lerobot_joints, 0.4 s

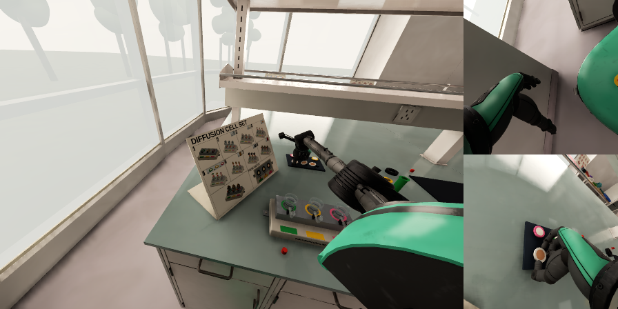R joints 56 57 -35 37 37 -57 46, 511 -731 862, 0 0 -100, 40 -92 0, 17, tips 17 23 106, 17 68 108, 6 44 74, -10 40 66, -21 39 60. L joints -25 9 0 60 3 0 -4, 131 312 419, -13 16 -98, -99 7 14, 96, tips 15 12 123, 21 -106 124, 4 -106 125, -13 -107 122, -28 -104 102. Torso joints 268. Base. Head -32 28. Camera 122 -48 1343, 70 -47 -54, -53 -85 5
{"right_j1.pos": 56.0, "right_j2.pos": 57.5, "right_j3.pos": -34.7, "right_j4.pos": 36.9, "right_j5.pos": 36.7, "right_j6.pos": -57.4, "right_j7.pos": 45.7, "right_grip.pos": 18, "right_thumb_x.pos": 16.9, "right_thumb_y.pos": 23.4, "right_thumb_z.pos": 106.4, "right_index_x.pos": 17.1, "right_index_y.pos": 67.8, "right_index_z.pos": 107.6, "right_middle_x.pos": 6.3, "right_middle_y.pos": 43.7, "right_middle_z.pos": 74.0, "right_ring_x.pos": -9.7, "right_ring_y.pos": 40.0, "right_ring_z.pos": 66.2, "right_little_x.pos": -21.2, "right_little_y.pos": 39.2, "right_little_z.pos": 59.7, "left_j1.pos": -24.7, "left_j2.pos": 9.5, "left_j3.pos": 0.4, "left_j4.pos": 59.7, "left_j5.pos": 3.4, "left_j6.pos": -0.3, "left_j7.pos": -4.1, "left_grip.pos": 100, "left_thumb_x.pos": 15.0, "left_thumb_y.pos": 12.0, "left_thumb_z.pos": 123.1, "left_index_x.pos": 21.1, "left_index_y.pos": -105.7, "left_index_z.pos": 124.2, "left_middle_x.pos": 4.0, "left_middle_y.pos": -106.2, "left_middle_z.pos": 125.3, "left_ring_x.pos": -12.5, "left_ring_y.pos": -106.9, "left_ring_z.pos": 121.5, "left_little_x.pos": -28.1, "left_little_y.pos": -104.4, "left_little_z.pos": 102.2, "t1.pos": 268.3, "forward.pos": 0.0, "left.pos": 0.0, "turn_left.pos": 0.0, "pan.pos": -32.0, "tilt.pos": 28.1}

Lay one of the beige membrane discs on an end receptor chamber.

{"right_j1.pos": 54.4, "right_j2.pos": 59.9, "right_j3.pos": -34.0, "right_j4.pos": 42.1, "right_j5.pos": 37.4, "right_j6.pos": -60.4, "right_j7.pos": 47.1, "right_grip.pos": 2, "right_thumb_x.pos": 17.0, "right_thumb_y.pos": 27.7, "right_thumb_z.pos": 105.1, "right_index_x.pos": 18.1, "right_index_y.pos": 63.0, "right_index_z.pos": 106.4, "right_middle_x.pos": 6.3, "right_middle_y.pos": 43.8, "right_middle_z.pos": 68.7, "right_ring_x.pos": -9.7, "right_ring_y.pos": 40.0, "right_ring_z.pos": 60.8, "right_little_x.pos": -20.3, "right_little_y.pos": 39.3, "right_little_z.pos": 55.6, "left_j1.pos": -24.7, "left_j2.pos": 9.5, "left_j3.pos": 0.4, "left_j4.pos": 59.7, "left_j5.pos": 3.4, "left_j6.pos": -0.2, "left_j7.pos": -4.1, "left_grip.pos": 100, "left_thumb_x.pos": 15.0, "left_thumb_y.pos": 12.0, "left_thumb_z.pos": 123.1, "left_index_x.pos": 21.1, "left_index_y.pos": -105.7, "left_index_z.pos": 124.2, "left_middle_x.pos": 4.0, "left_middle_y.pos": -106.2, "left_middle_z.pos": 125.3, "left_ring_x.pos": -12.6, "left_ring_y.pos": -106.9, "left_ring_z.pos": 121.5, "left_little_x.pos": -28.2, "left_little_y.pos": -104.4, "left_little_z.pos": 102.2, "t1.pos": 268.3, "forward.pos": 0.0, "left.pos": 0.0, "turn_left.pos": 0.0, "pan.pos": -32.0, "tilt.pos": 28.1}
